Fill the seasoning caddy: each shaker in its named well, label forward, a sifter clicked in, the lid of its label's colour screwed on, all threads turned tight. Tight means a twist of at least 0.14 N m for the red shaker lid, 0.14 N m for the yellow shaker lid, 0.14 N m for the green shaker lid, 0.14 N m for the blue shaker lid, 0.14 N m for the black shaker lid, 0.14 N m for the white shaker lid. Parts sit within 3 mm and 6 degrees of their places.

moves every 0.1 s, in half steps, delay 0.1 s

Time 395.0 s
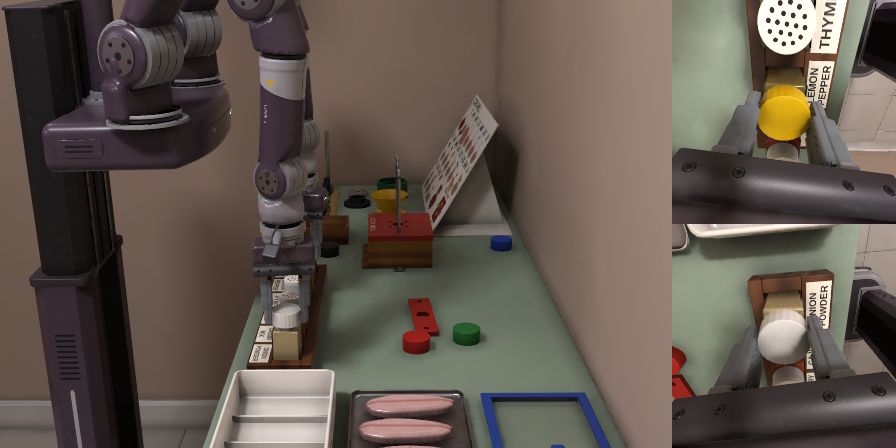C518 R477638558500600500400500499046e474511560 L480638631500600500403500525046e470513640

R497498501500608500500e503500497 L497498501500606500500e497500501
R497498503500616500500 L497500503499616502500
R497498503500618500500e498500499 L497500503499618502500e502502501
R499498504499618502500 L497500503499618502500
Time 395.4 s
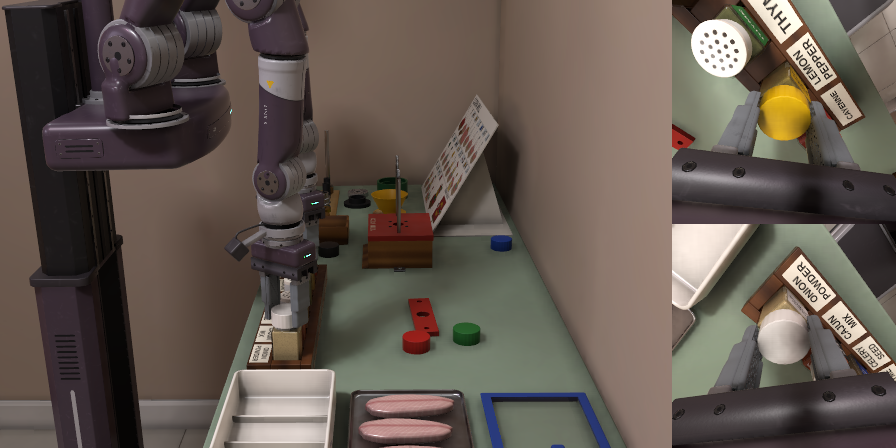C518 R477638558500600500427500569046e473511560 L480638631500600500447500585046e470512640

R499498504499618502500e513500494 L497500503500618500500
R497498503500618500500 L497500503500618500500e503500499
R497500501500618500500e505502493 L497500501499618502500e497502503
R497500501500618500500 L499498502499618502500
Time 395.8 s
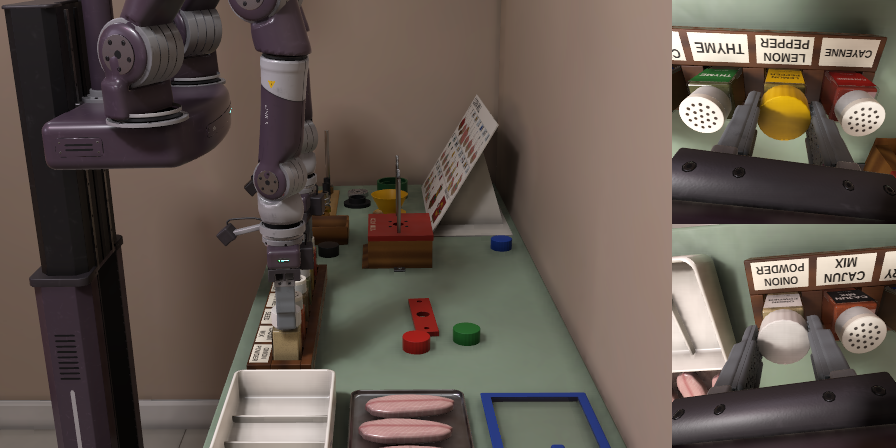C518 R477638558500600500504500600046e474511560 L480638631501600500529500596046e470513639

R499498502500618500500 L499498504499618502500
R499498502500618500500 L497500503500618500500e503500499
R497498501500618500500e506500496 L497500503500620500500e493504506
R497498503498618499500e510500491 L499498504499618502500e489504513
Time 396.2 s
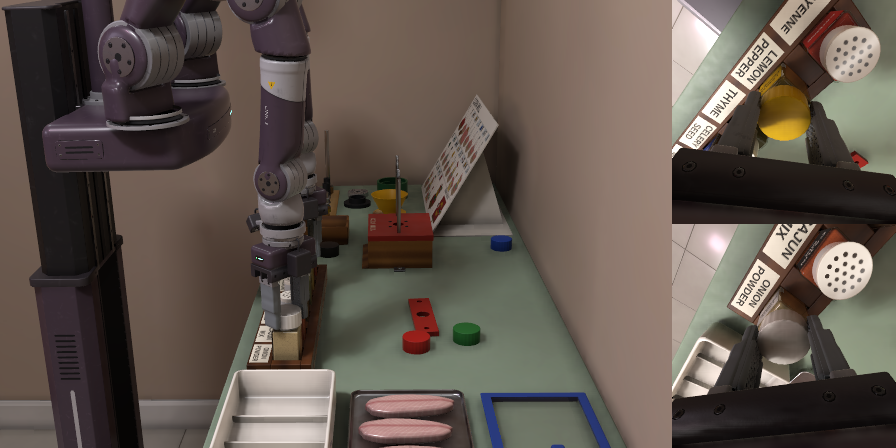C518 R477638558500600500578500563046e474511560 L480638631501600500591499541046e471513639

R497500503500618500500 L499500502499618502500
R499500504499618502500 L499500502500618500500
R499498502500618500500e502500501 L499500502500620500500e501500498
R497498501500618500500 L499500502500620500500
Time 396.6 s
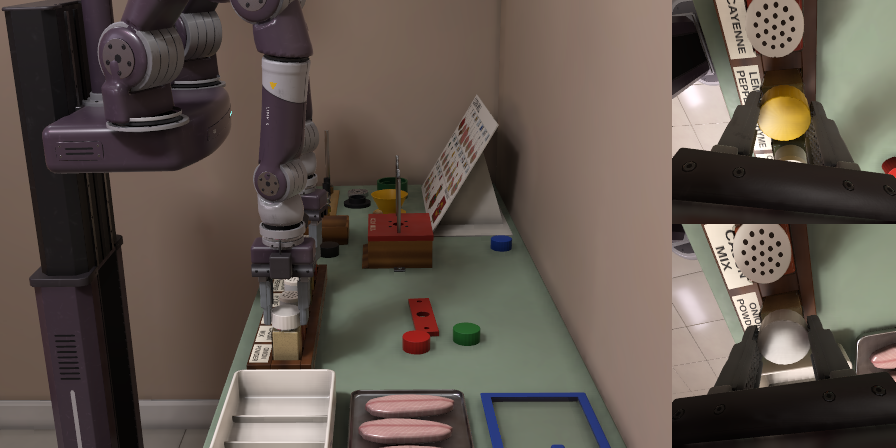C518 R477638558500600500598500482046e475511559 L480638631500600500591500459046e470513641

R497498501500618500500e500500494 L499500504500618500500e501500498
R497498503499620502500e494500504 L498500506500618500500e500500500
R497498503497618501500 L498500506500616500500
R499498504499602502500 L497498503500602500500
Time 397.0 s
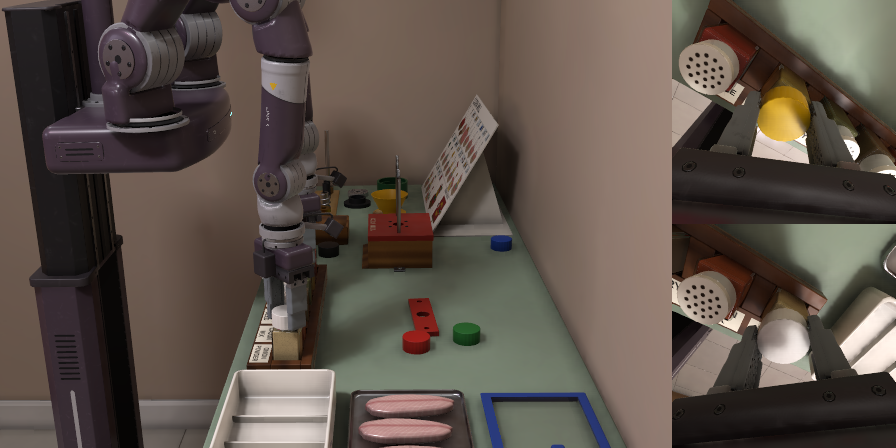C518 R477638558500600500553500415047e475512559 L481639631501600500530500405046e470513640

R499498504500580500500e503502499 L497498503501582503500
R499498504500548500500 L497500503501550503500
L499500504
Le476506523
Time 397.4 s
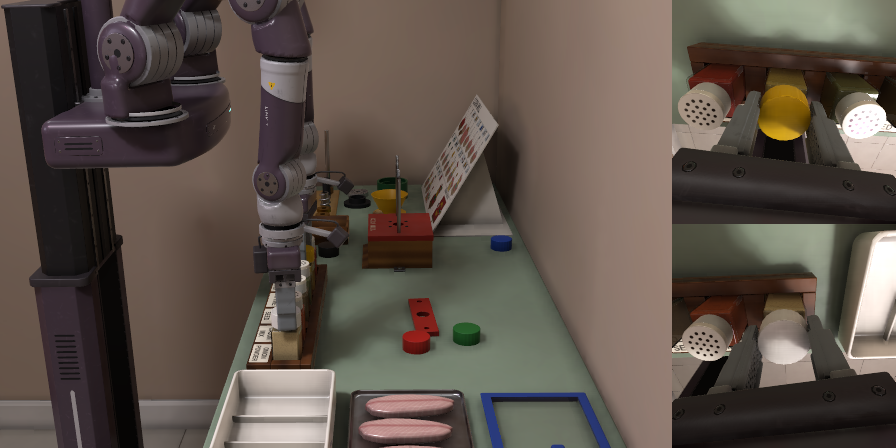C518 R477638558500600500509500400046e475512560 L480638631500600500484500401046e473512637

Le473508524
hold
hold
R497498501500504500512 L499500504500502500512
hold
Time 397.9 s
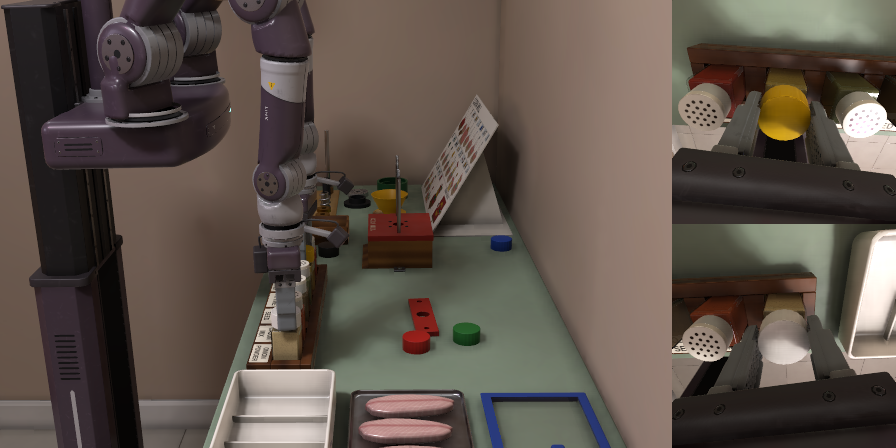C518 R477638558500600500509500400051e475512560 L480638631500600500484500401046e474512637

hold
hold
R499496502 L498496499
R499482502 L497482501500496500500
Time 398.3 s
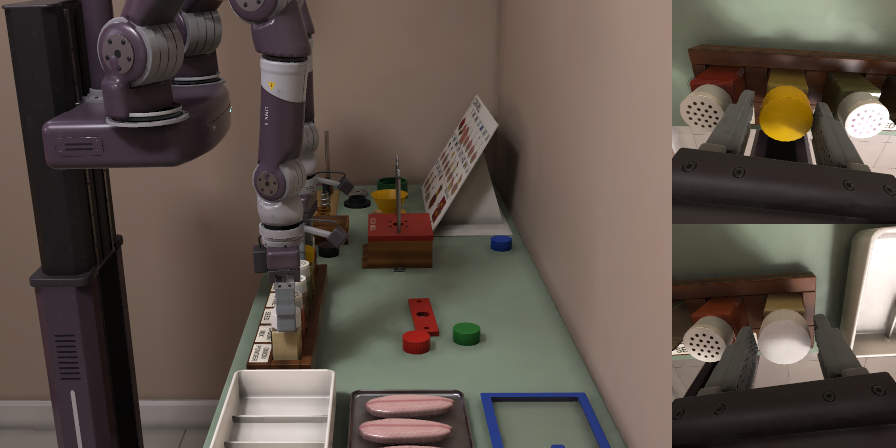C518 R477638558500600500507500400058e475512559 L480639631500600500483500402058e474512637

R499466502500498500500 L499464502500490500500e487468512
R499456502500496500500 L501450503500478500500e476456523
R499456504500490500500 L500442504500468500500
R500462504500468500500 L500434504500458500500
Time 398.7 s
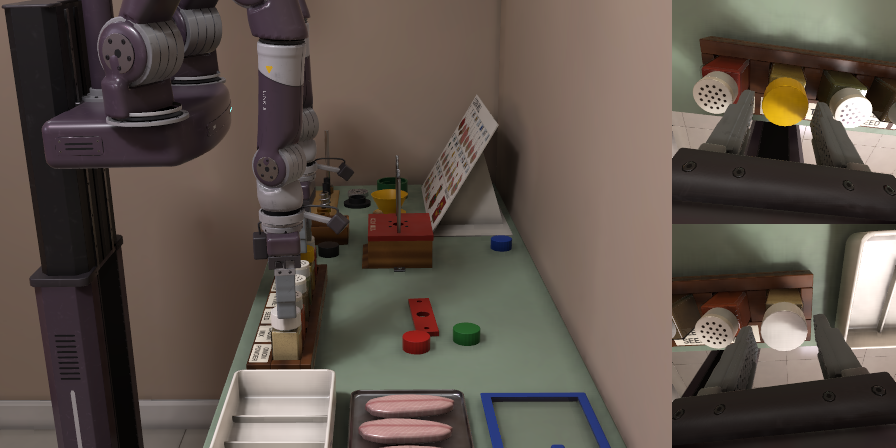C518 R477631558500600500509500400058e473506560 L480631631500600500494500400058e471507640

R504472506500444500500 L503430503500452500500
R510480508500422500500 L503428503500448500500
R508486512500412500500 L503428503502446501500
R507490509500428500500 L502432505502452501500
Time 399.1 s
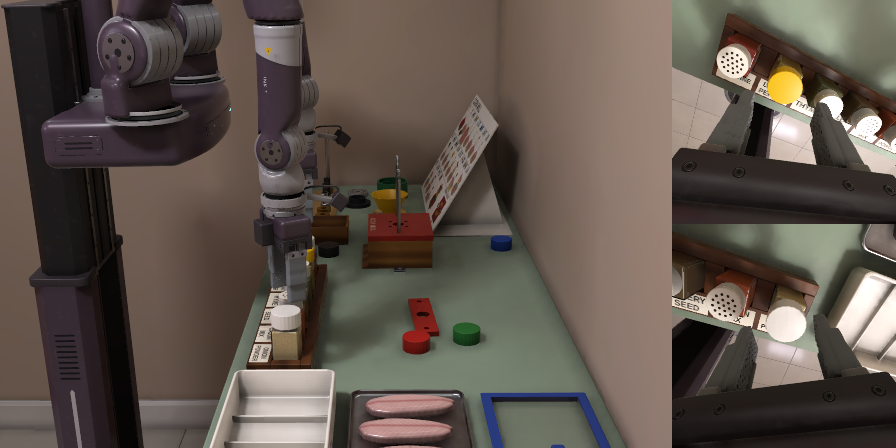C518 R479626559501600500551500414058e471500563 L481616632501600499528499404058e466494644

R502494507500454500500 L500436504502462501500
R500498504500478500500 L501446503500472500500
L499456502500482500500
L499474502
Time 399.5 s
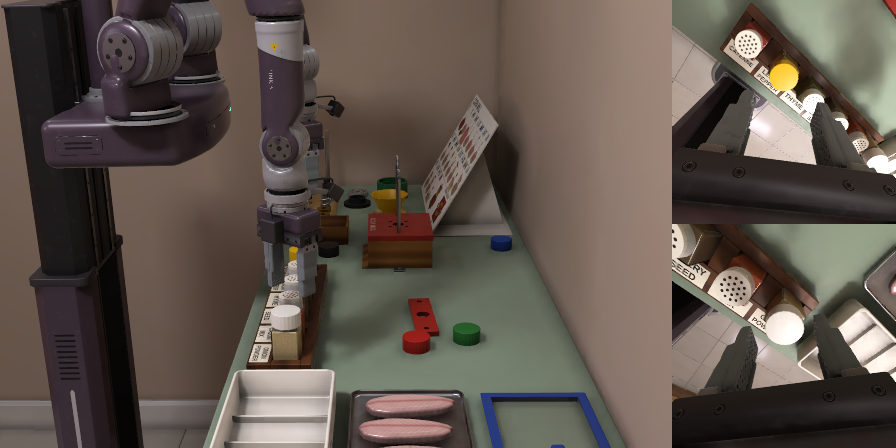C518 R479625560500600500574500433058e471499564 L482604632501600500551499414058e461484649

hold
R497498501500500500500
hold
hold
B503504500
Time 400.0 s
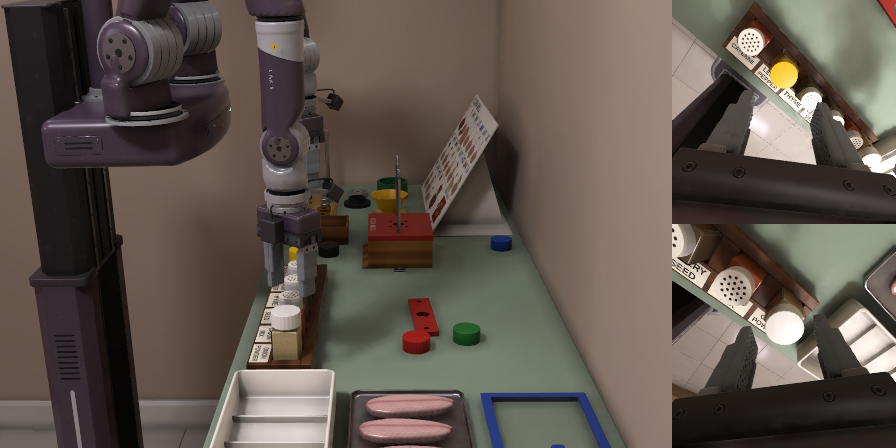C518 R479625560500600500574500433058e471499564 L482602632500600500553500415058e460481651

B510511500
B517520500
B524528500
B530536500
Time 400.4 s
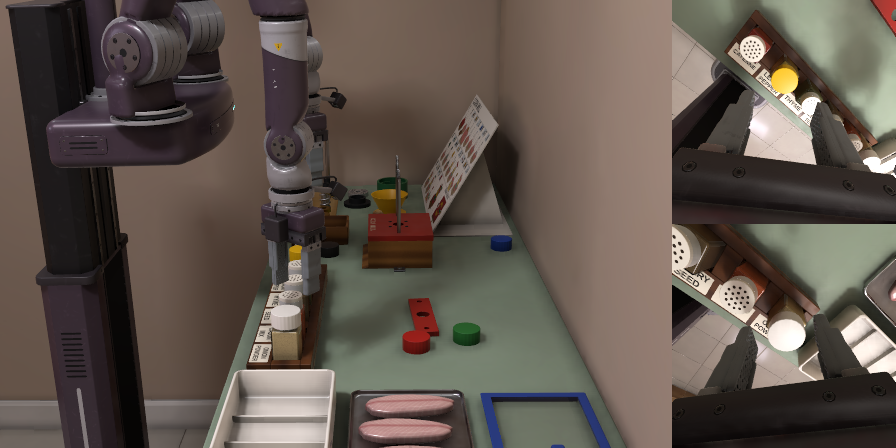C518 R482625563501600500574500433058e474499568 L485602636501600500553500415058e464481655

B535542500
L501500503 B539546500
B542549499
B544552499
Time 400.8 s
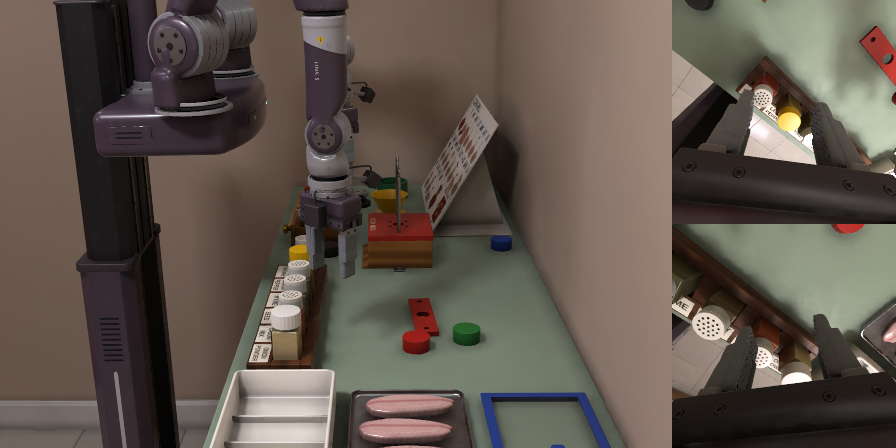C518 R498625580500600500574500433058e489499585 L500602653500600500553500415058e478481671

B545554500
B545553500
B543552500
B540548500
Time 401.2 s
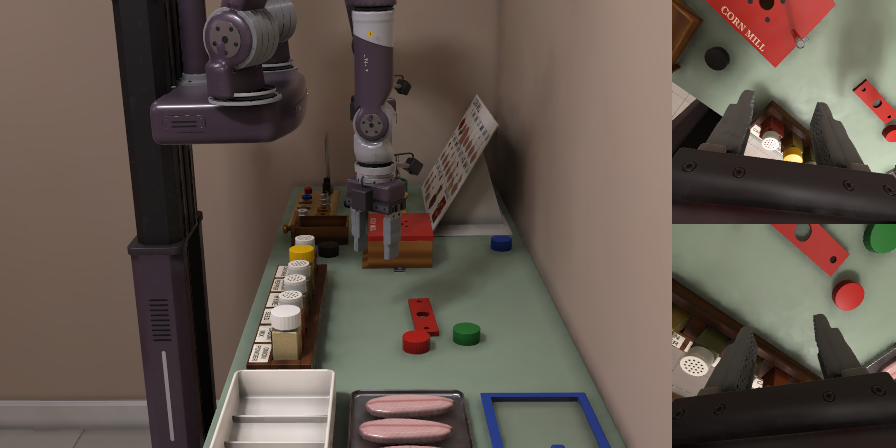C518 R517625601500600500574500433058e509499606 L520602674500600500552500415058e498481692

R496498499 B537544500
B533538500
B527531500
B520524500
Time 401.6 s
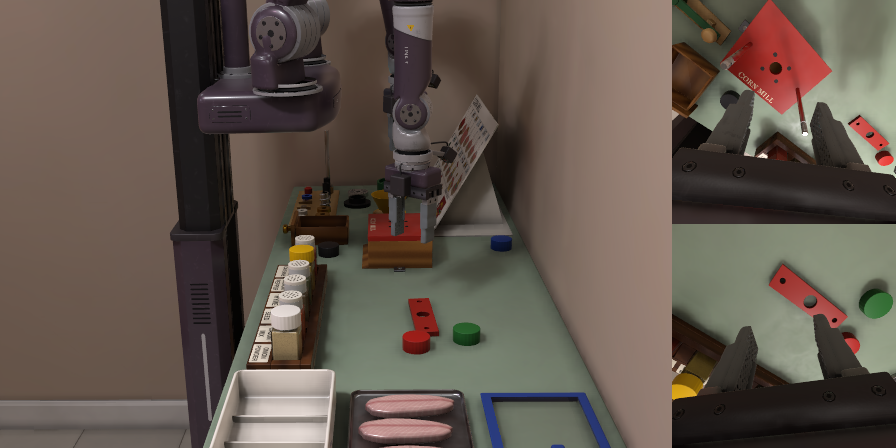C518 R534625620500600500574500433058e525499624 L536602693500600500552500415058e514481710

B513516500
B506508500
hold
hold
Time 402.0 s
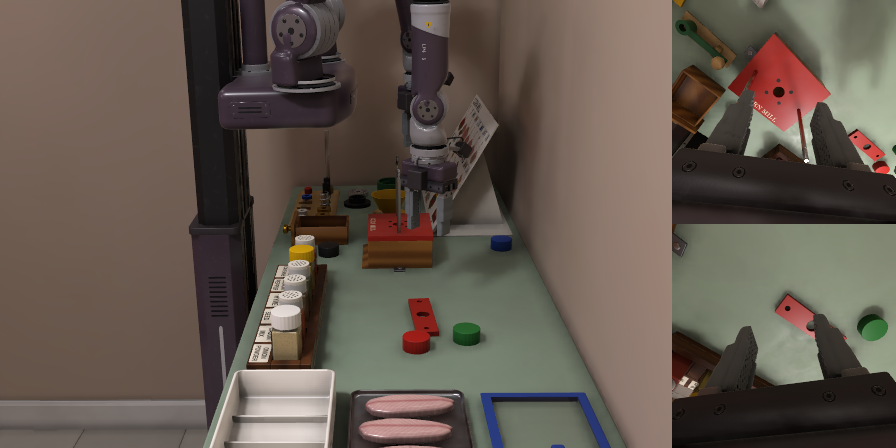C518 R540625627500600500574500433058e531499631 L543602700500600500552499415058e520481718

hold
hold
hold
hold
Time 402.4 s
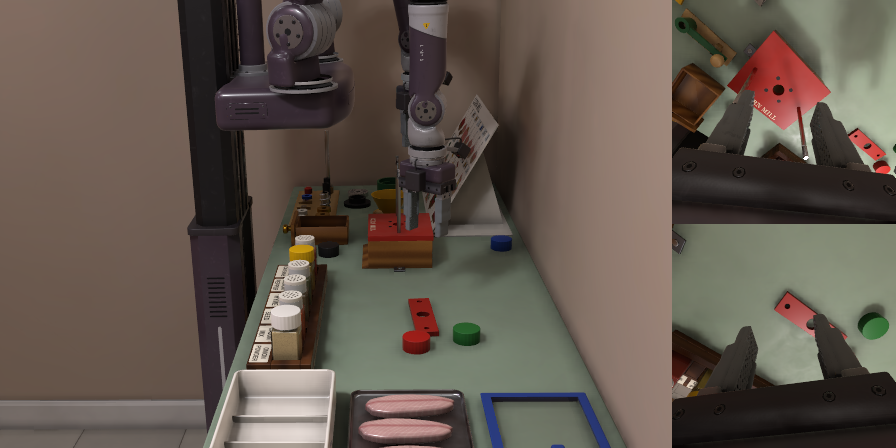C518 R540625626500600500574500433058e531499631 L542602699500600500552500415058e521481717

hold
hold
R503504510500492500500 L495502513500492500500
R513510522500480500500 L496508531500480500500
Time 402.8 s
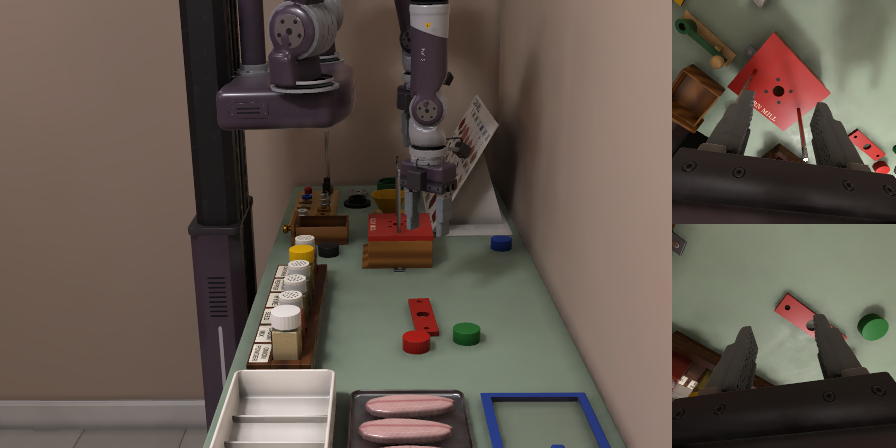C518 R540625627500600500574500433058e531499631 L542602699500600500552500415058e521481717

R527516545500462500500 L496516559500462500500
R541520566500444500506 L493520583500446500500
R555522584500426500500 L490524608500428500500
R563524596501416498500 L489528625500416500500
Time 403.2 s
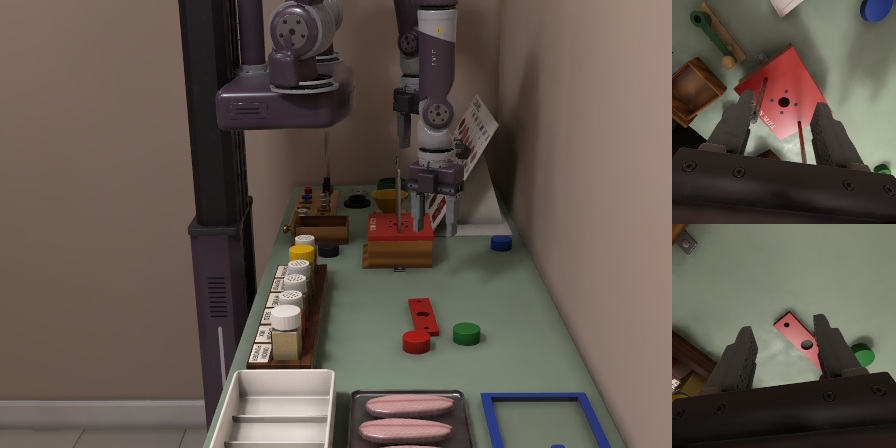C518 R546629635500600500589500454064e536503638 L541605710500600500572500431058e523482722

R565526603501410498500 L488532633500412500500e519524583
R563528600503410499500 L487534630503412499500e510528590
R543520575503432499500 L488526596503434499500
R527512547503458499500 L491514561503458499500
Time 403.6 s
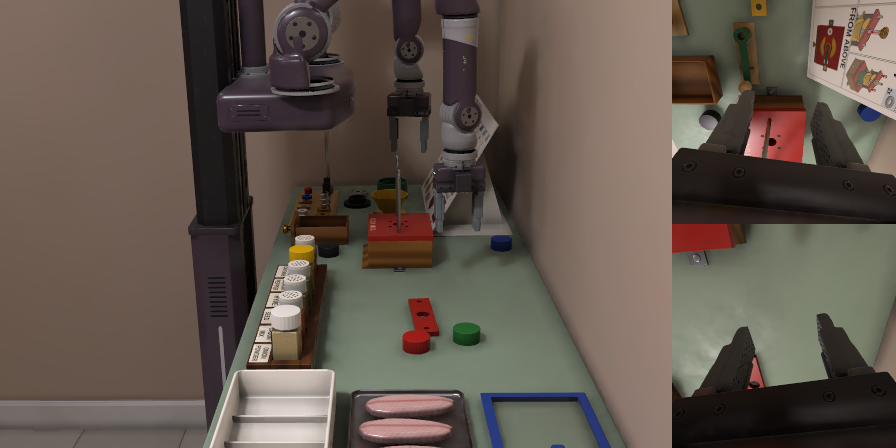C518 R560634655500600499599500514064e549508656 L540612736500600499599500485058e526486739

R519510529503472499500 L493510540500472500500
R518508526502474501500 L495508535500474500500
R518508526502474501500 L494510536500474500500
R519508529501474498500 L496510537500474500500e498512532
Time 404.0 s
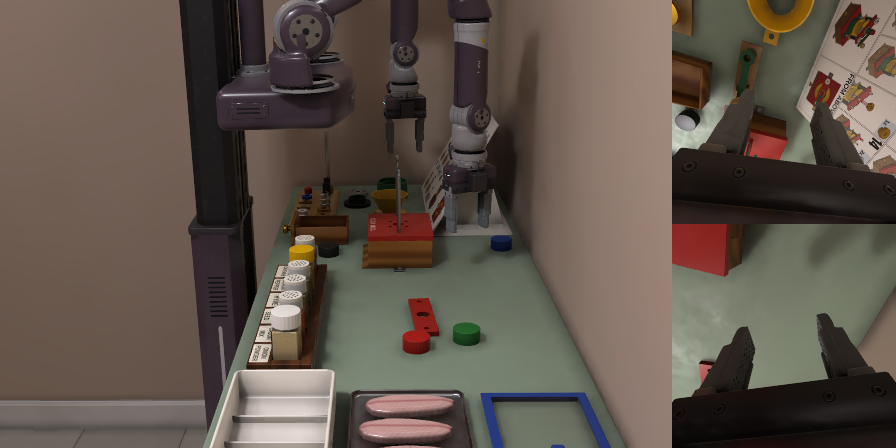C518 R565637664500600499592500540064e555511663 L538615747500600500599500511058e529489747

R519508529501474498500 L496510537500474500500e494512532
R518508531500472500500e504506512 L495510539500474500500e494512532
R520508531502472501500 L495510541500472500500
R521510534502470501500 L495510541500472500500
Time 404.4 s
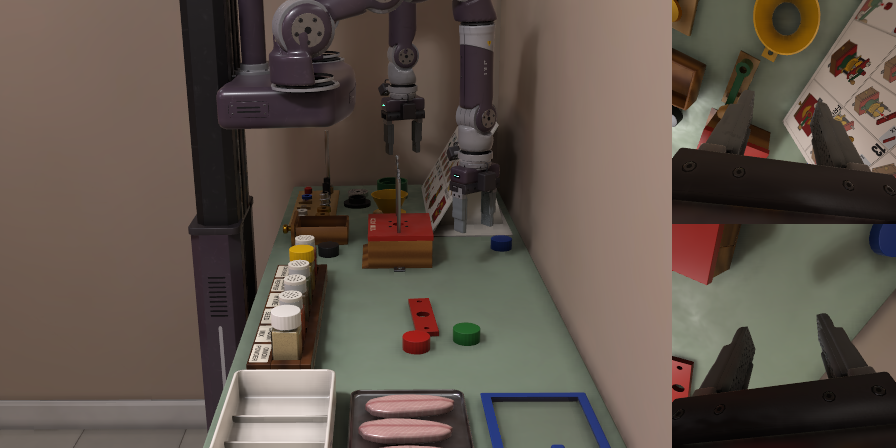C518 R569639670501600499582500557064e558513669 L538617755500600500596500530058e528491753

R521510534502470501500 L495510541501472498500
R522510532502470501500 L495510541501470498500
R523510535502468501500 L494512543500468500500
R539516559502448501500 L494518558500458500500
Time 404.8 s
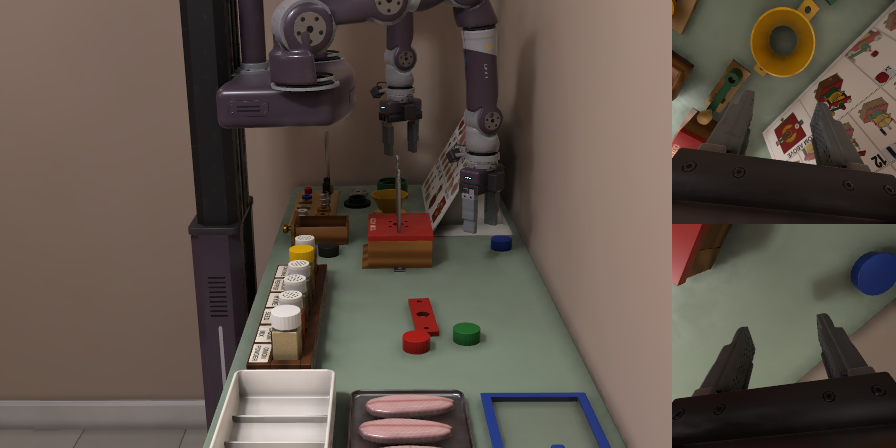C518 R574641677500600499568501573064e559516674 L537620764500600500587500549058e527494761

R556524582502424501500 L493524572500448500500
R560528588503420499500 L493526566500456500500
R552528576501432498500 L494522543501470498500
R537524553501450498500 L496512520501484498500e509512525
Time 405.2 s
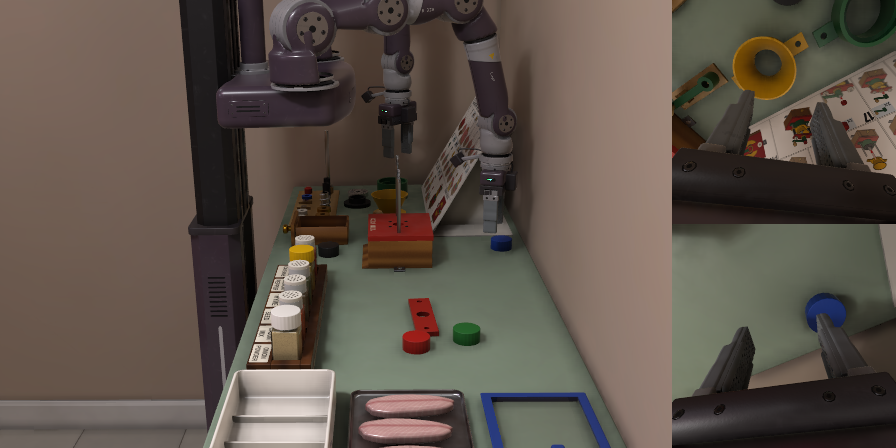C518 R584646692499600499528501596064e557525682 L536624778500600499568501574058e526498772

R520520531503468499500 Le510504513
R510512513503484499500
hold
hold
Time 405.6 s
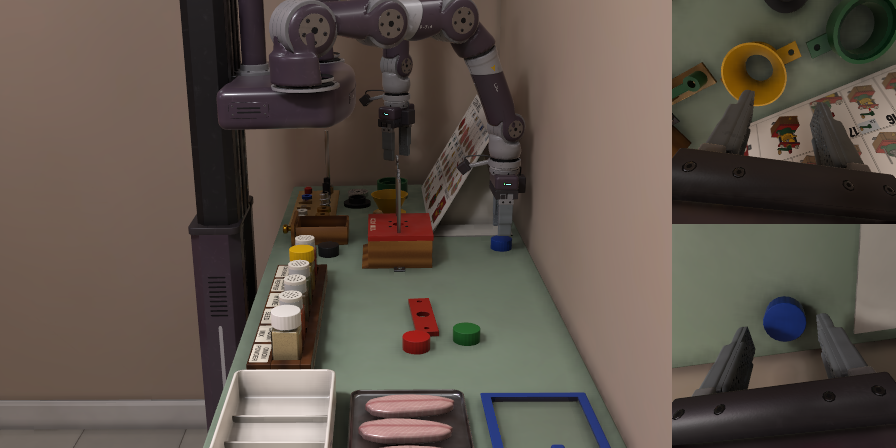C518 R590650701500600500502500600064e556534686 L536626780500600500562500578058e526500774

hold
hold
hold
R497498497 L498498495
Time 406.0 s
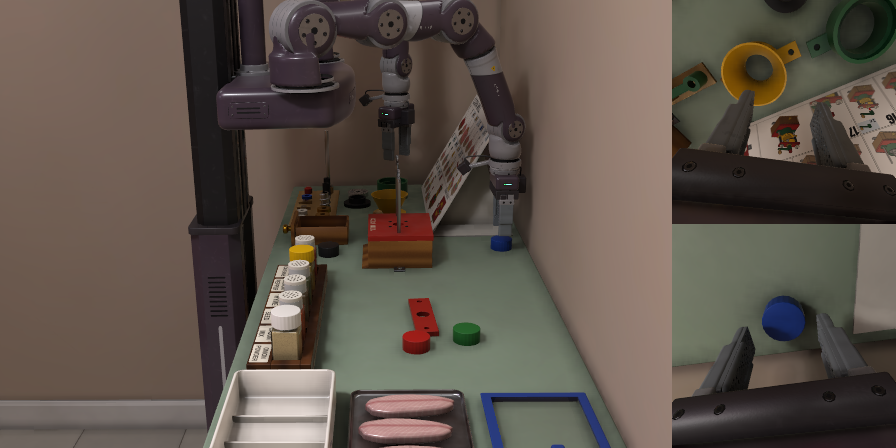C518 R590650701500600500502500600064e556534686 L536626781500600500562500578058e526500774

R498498495 L498498493
L498498495
hold
hold
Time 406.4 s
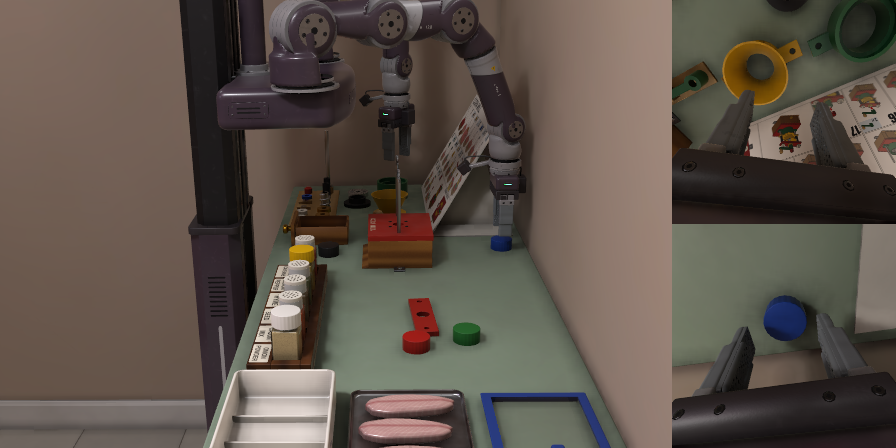C518 R590650700500600500502500600064e556534686 L536626780500600500563500578058e526500773

R498514499
R496528500
R496538500
R496538499
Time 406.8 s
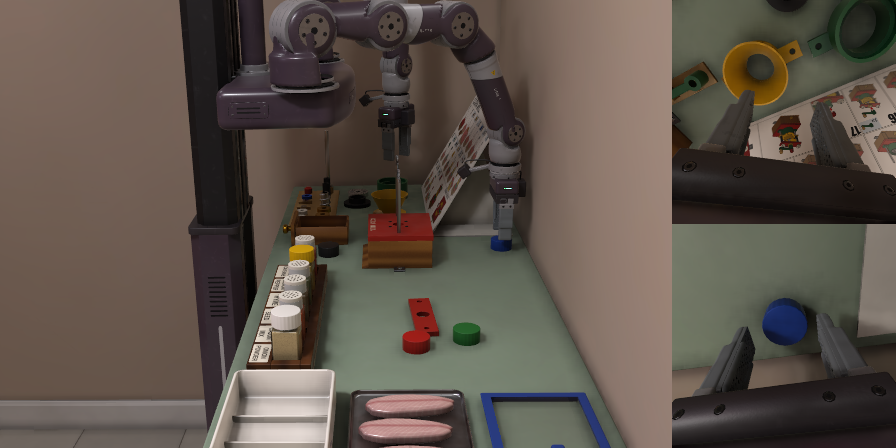C518 R589653700500600500502500600064e556537686 L536626780500600500562500578058e526500773

R497530497
R499518497500500500476
hold
R498500499
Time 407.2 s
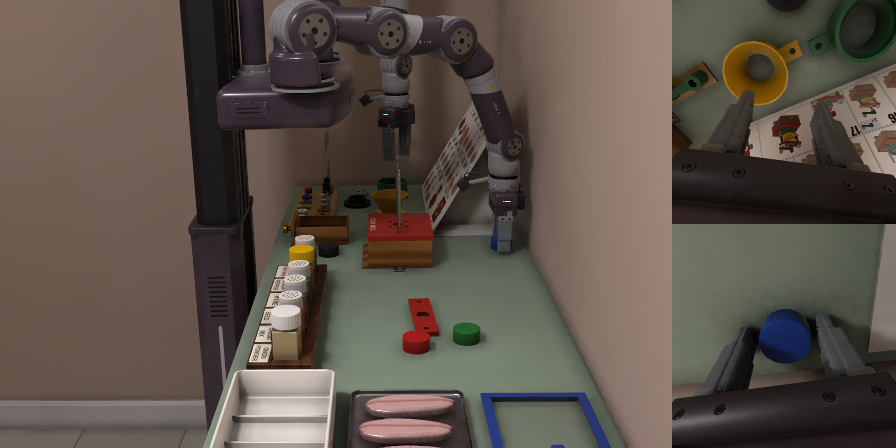C518 R589660700500600500502500600049e556544685 L536626780500600500562500578058e526500773

hold
hold
R498500499501500498492
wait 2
R497486497500498500490
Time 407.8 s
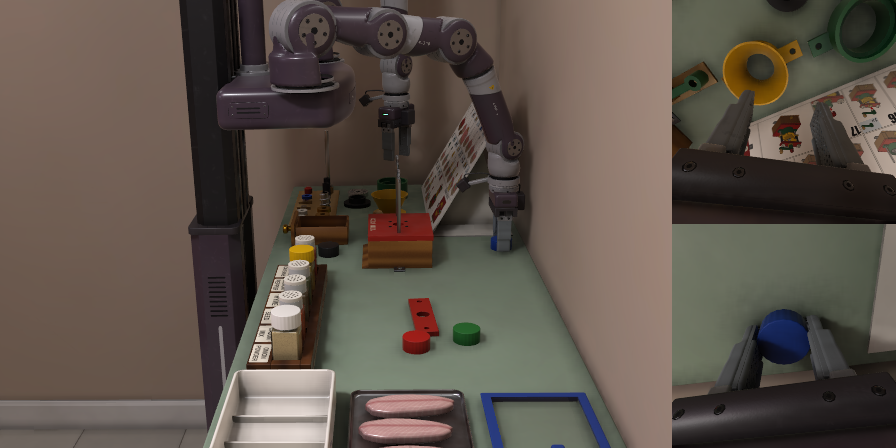C518 R589660701500600500502500600046e555544686 L536626780500600500562500578058e526500773

R495472496500492500500
R492460488500474500500
R483456478500454500500
R474452468500430500500
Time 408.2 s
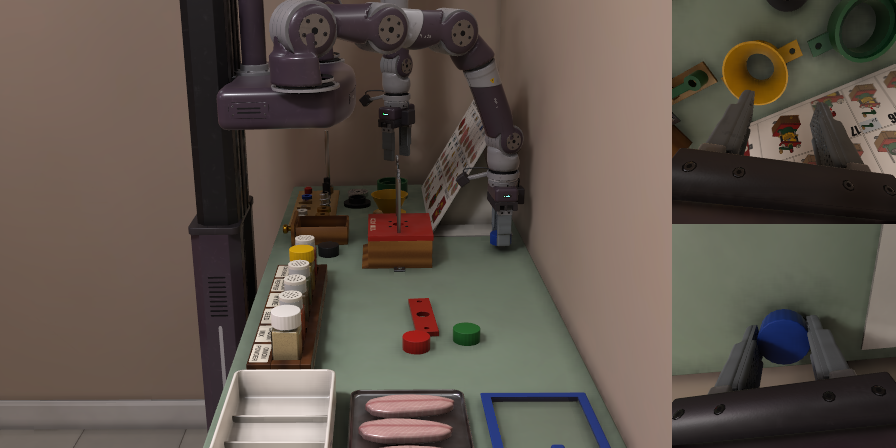C518 R589655700500600500494500600046e556538686 L536626780500600500562500578058e526500773

R467452459499412502500
R467454459499408502500
R469458464499418502500
R479464472499440502500
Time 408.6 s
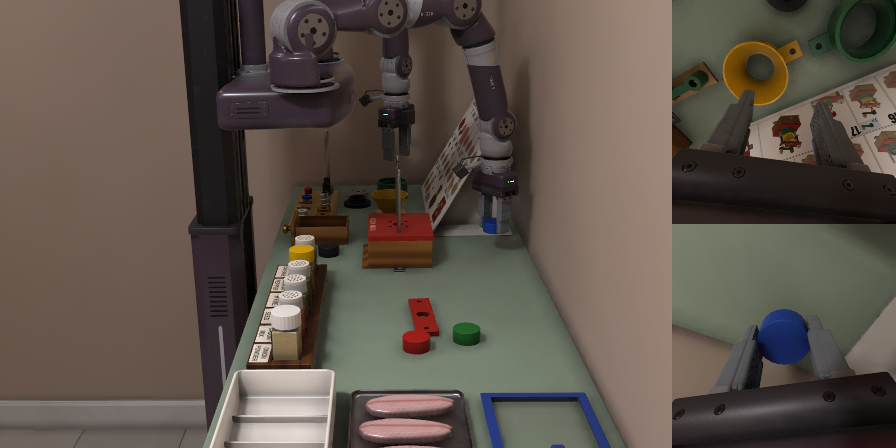C518 R583646692501600500441500581046e557525682 L536626780500600500562500578058e526500773

R486470481499462502500
hold
R497494497500494500500
hold
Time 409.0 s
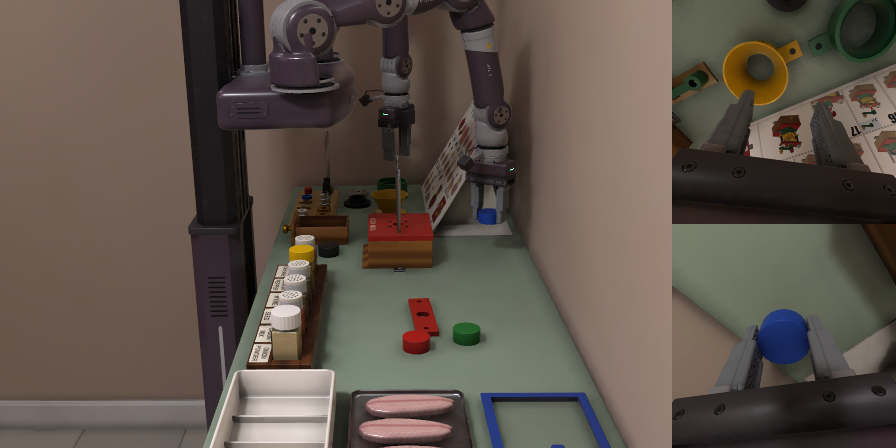C518 R580640689500600500419500558046e557518680 L536626780500600500562500578058e526500773

hold
hold
B498496500
B495488500
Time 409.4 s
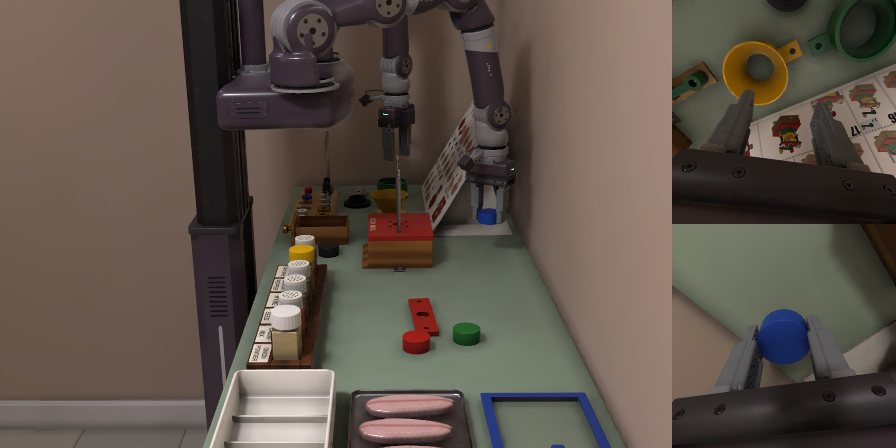C518 R580640689500600500418500558046e557518680 L536626780500600500562500578058e526500773

B492479500
B489471500
B485464500
B482457500
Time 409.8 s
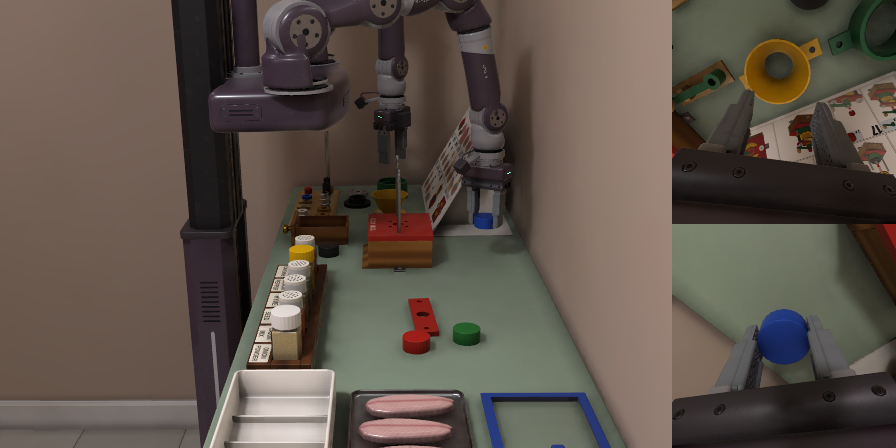C518 R576640679500600499418500558046e553518673 L532626771500600499562500578058e523500766

B480450500
B478444501
B476440501
R499498497 B475436500
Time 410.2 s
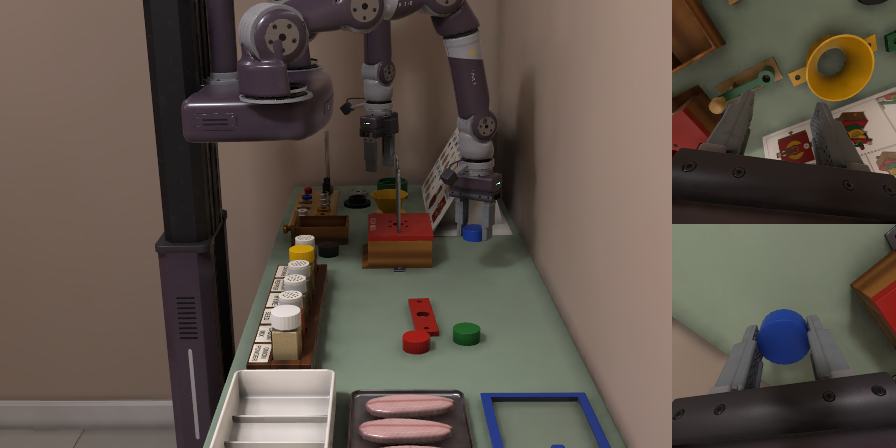C518 R566640658500600499418500558046e544518653 L522626750500600499562500578058e514500746

B474434500
B473433500
B472432500
B473433500
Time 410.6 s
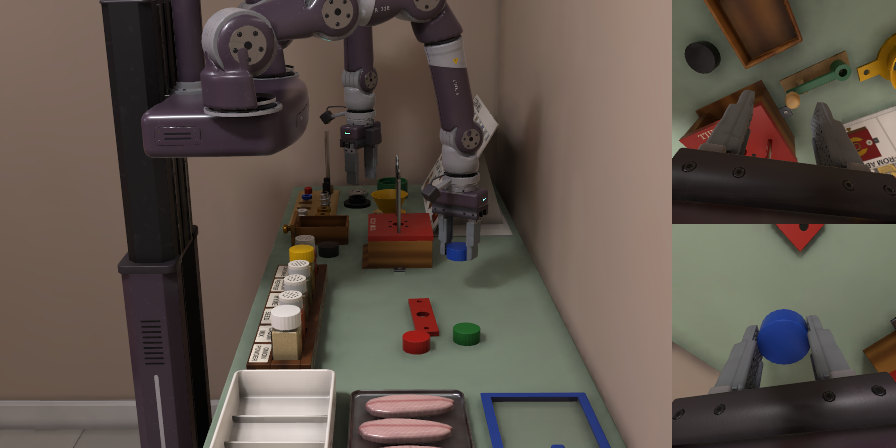C518 R554640631500600500418500558046e533518626 L510626722500600500562500578058e502500719

B474435501
B476438501
B477442500
B479448500
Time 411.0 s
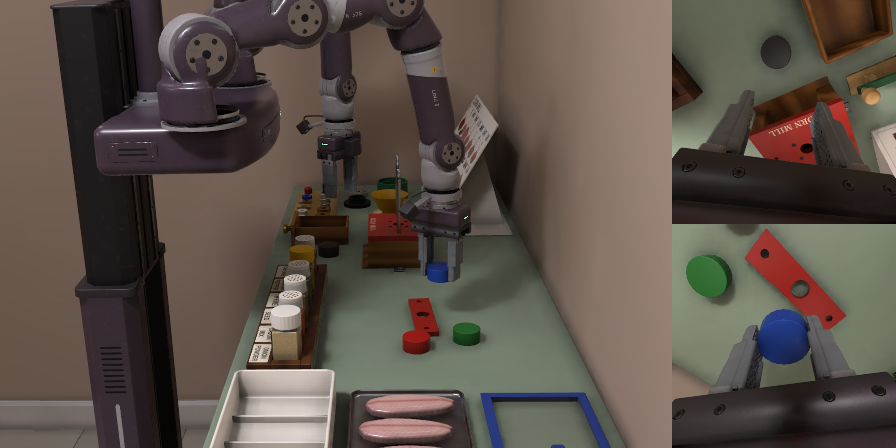C518 R543640605500600500418500558046e521518599 L498626696501600500562500578058e490500692

B481454500
B485461500
B488468500
B491476500
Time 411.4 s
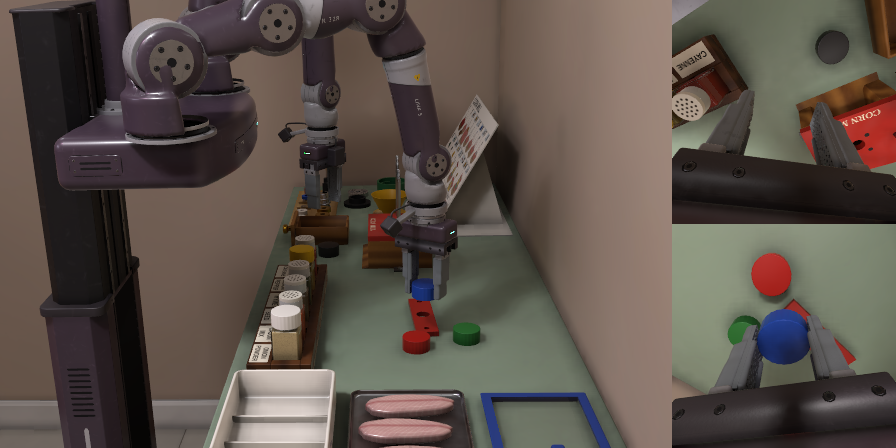C518 R535640586500600500418500558046e512518580 L490626677501600500562500578058e481500673

B493485500
hold
hold
hold
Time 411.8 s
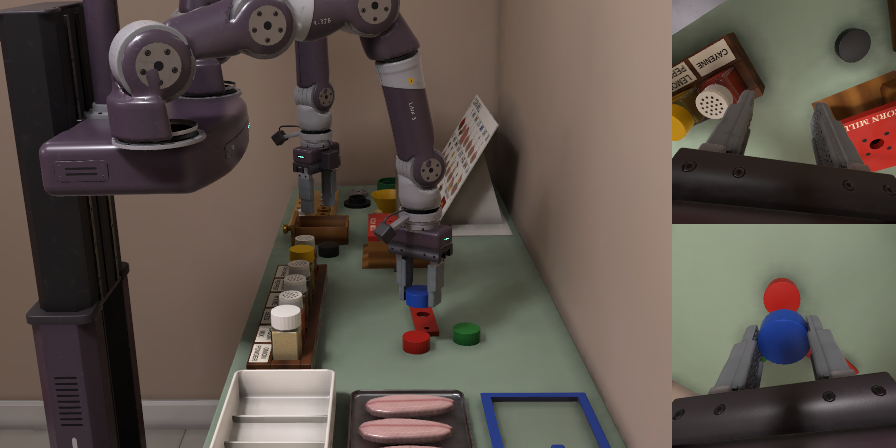C518 R532640580500600500418500558046e509518573 L488626672501600500562500578058e478500666

hold
hold
hold
hold
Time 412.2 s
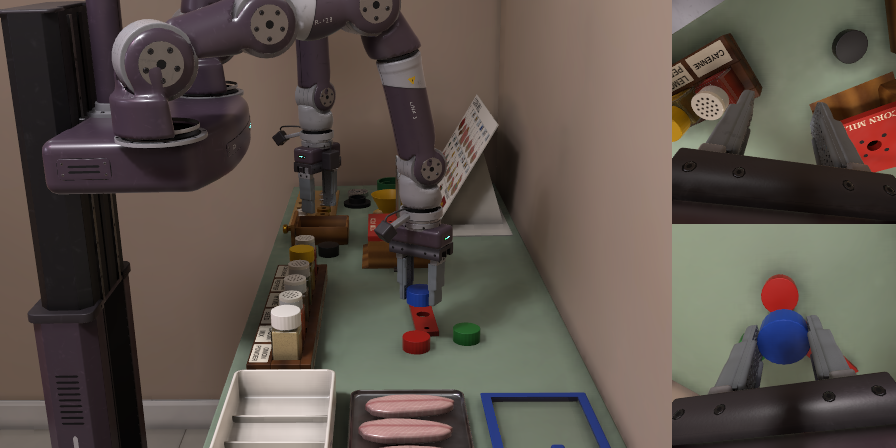C518 R532640581500600500418500558046e509518573 L488626673500600500562500578058e478500666

hold
hold
hold
hold
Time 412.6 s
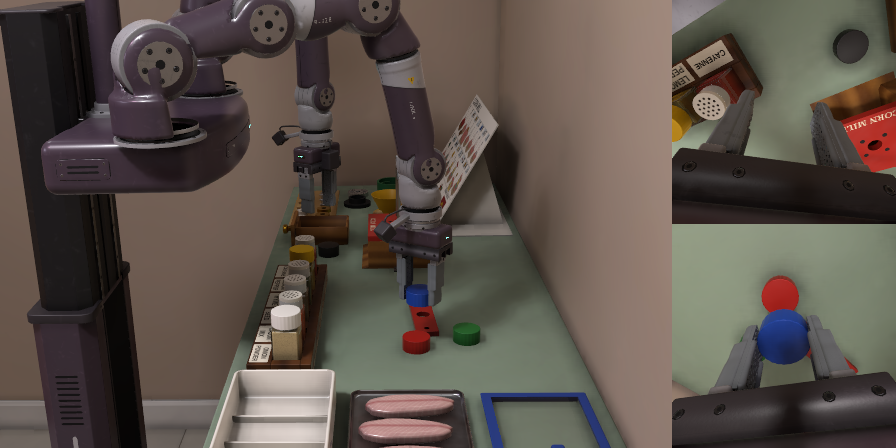C518 R532640581500600500418500558046e509518573 L488626673500600500562500578058e478500666

R493498486500496500500 L501502487500496500500
R483496472500490500500 L508506473500488500500
R473496448500478500500 L518510449500478500500
R463496430500470500500 L527512431500470500500
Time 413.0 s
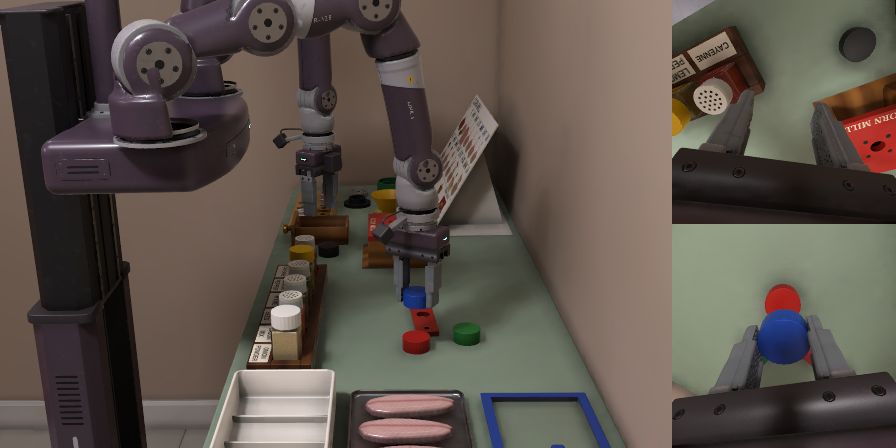C518 R530640578500600500415500553046e509517572 L489627669500600500557500582058e479501664

R461498424500470500500 L529512427500468500500
R463498431500472500500 L528510434500470500500
R465496437500474500500 L526508439500472500500
R470496445500476500500 L523506447501476498500
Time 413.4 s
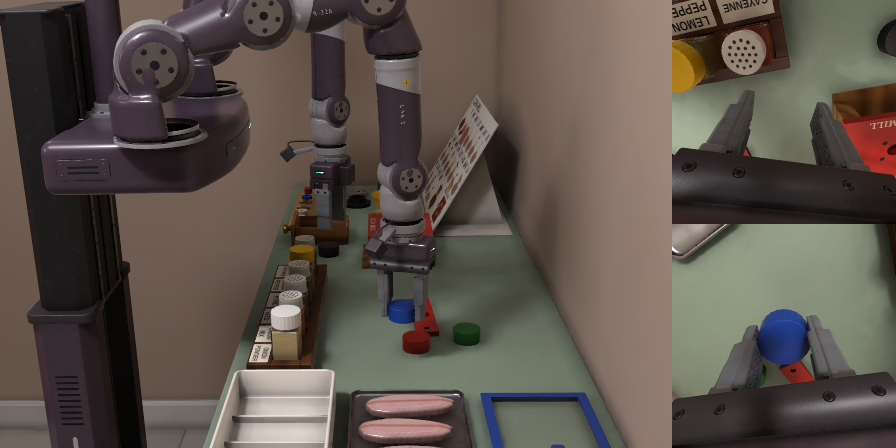C518 R523640563501600500406501534046e511514562 L496630655500600500538500592058e486504654

R483498467 L513502468499484497500
R494498489
L500498500498500499500
hold
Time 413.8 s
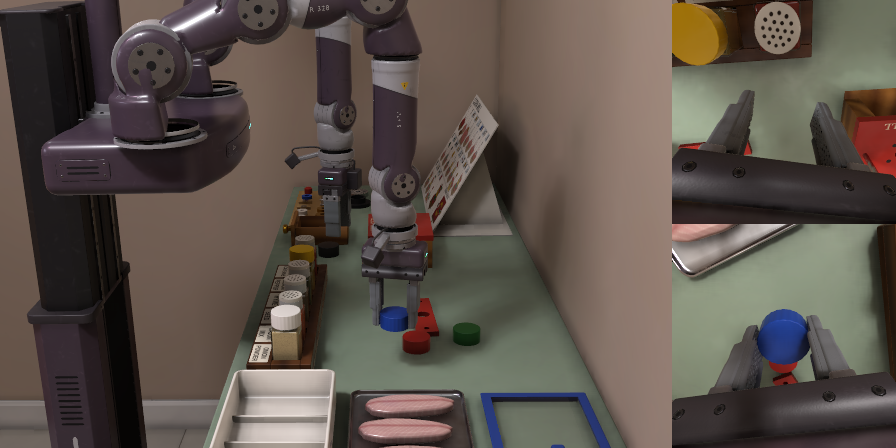C518 R520640557500600500403500526046e511513556 L498631649501600500529500596058e488505648

Le486504499
Le467506496
R491498486500494500500 L504500484500494500506
R476498456500482500500 L514506458500480500500
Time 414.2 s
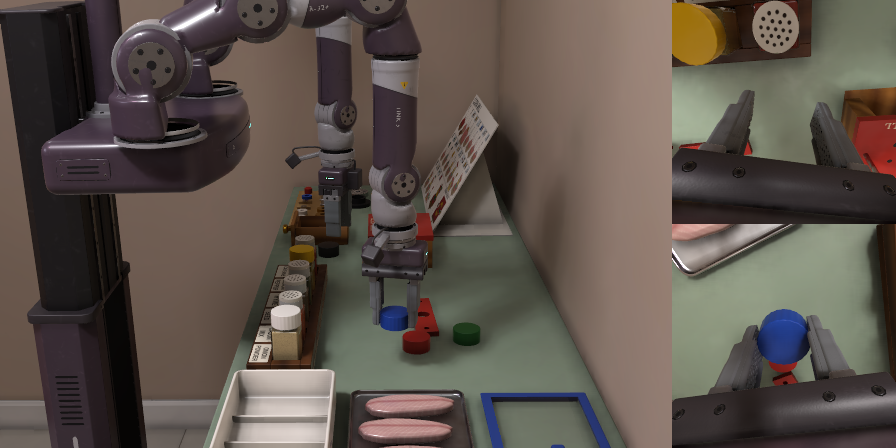C518 R520640557500600500403500526046e511513556 L498631649500600500530500596059e489505648

R464498432500472500500e500500468 L524512434500470500500e475524445
R457498418500466500500 L532514420500464500500
R447496401500458500500 L539516406502458501500
R441496388500452500500 L550520391502450501500
